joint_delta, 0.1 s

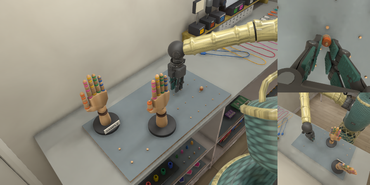R joints 132 47 46 108 -66 -73 -51, 708 -276 65, -1 0 -100, -99 -12 1, 18. Torso joints 427. Camera 26 308 892, 64 -33 -69, -54 -83 -11

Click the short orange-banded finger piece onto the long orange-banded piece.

R517480520492529476509482
